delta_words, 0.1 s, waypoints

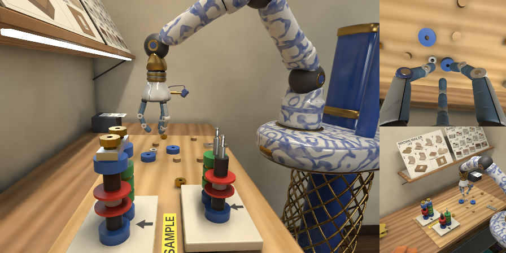R -101 188 709, 0 100 0, -33 1 -94, 34, tips 0 -25 146, 22 13 147, -22 12 147. Base. Camera 300, 1 25 97, 100 -4 0

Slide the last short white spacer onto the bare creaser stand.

R left 14 down 42 away 32 ccw 3 close 1i500500500m500500500 B500499500
